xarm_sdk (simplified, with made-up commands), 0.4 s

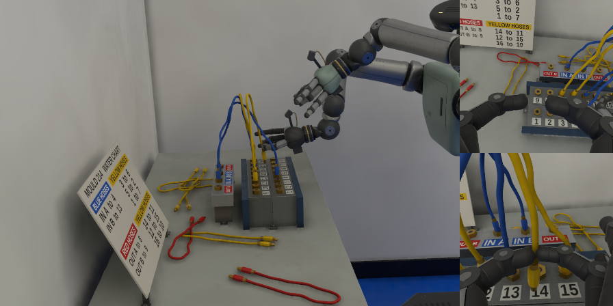R 718 1 187, 98 1 -21, 1 -100 0, 0, tips 0 -11 130, 23 76 146, 0 7 133, -23 77 146. L 624 240 383, 82 0 -58, 1 -100 0, 17, tips 0 18 129, 23 -102 129, 0 -16 130, -23 -103 129. Base. Camera 772 1802 726, 3 -95 -30, -100 -1 -5
right.set_servo_cartesian([718.3, 1.5, 187.0, 178.9, -78.0, 1.5])
right.set_gripper_position(0)
right.move_thumb(0.0, -10.6, 129.6)
right.move_index(23.0, 76.0, 145.8)
right.move_middle(0.0, 6.9, 132.9)
right.move_ring(-23.0, 76.7, 145.8)
left.set_servo_cartesian([623.6, 240.3, 382.9, 179.8, -54.8, 0.5])
left.set_gripper_position(113)
left.move_thumb(0.0, 18.3, 128.8)
left.move_index(23.0, -102.2, 129.3)
left.move_middle(0.0, -16.1, 130.3)
left.move_ring(-23.0, -102.6, 129.2)
base.move(0.0, 0.0, 0.0)

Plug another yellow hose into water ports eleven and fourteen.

right.set_servo_cartesian([723.1, 0.4, 188.2, 178.7, -77.9, -0.5])
right.move_thumb(0.0, 0.1, 122.8)
right.move_index(23.0, 76.8, 145.1)
right.move_middle(0.0, -10.9, 120.0)
right.move_ring(-23.0, 77.3, 144.9)
left.set_servo_cartesian([623.5, 240.2, 382.8, 179.8, -54.9, 0.5])
left.set_gripper_position(116)
left.move_thumb(0.0, 18.3, 128.6)
left.move_index(23.0, -101.8, 129.7)
left.move_middle(0.0, -16.5, 130.2)
left.move_ring(-23.0, -103.1, 129.1)
base.move(0.0, 0.1, 0.0)
